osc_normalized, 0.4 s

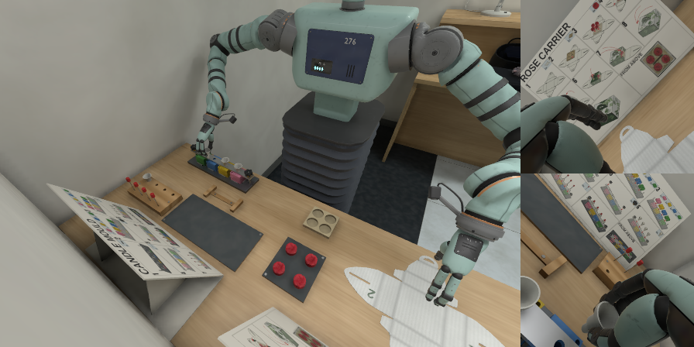R 313 -379 898, 8 -1 -100, 100 -4 8, 11, tips 13 29 104, 20 53 105, 5 51 104. L 449 400 982, 0 0 -100, -100 0 0, 81, tips 13 10 103, 18 -89 104, 3 -89 105. Base. Camera 813 236 1467, -60 -43 -67, -56 83 -3

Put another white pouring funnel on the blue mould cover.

[-0.105, 0.058, -0.046, -0.005, -0.006, 0.000, 1.00, 0.001, -0.018, 0.010, 0.000, 0.010, 0.004, 0.001, 0.014, 0.006, -0.003, 0.001, 0.001, 0.000, 0.000, 0.000, -1.00, 0.000, 0.000, 0.000, 0.000, 0.000, 0.000, 0.000, 0.000, 0.000, 0.000, 0.000, 0.000]
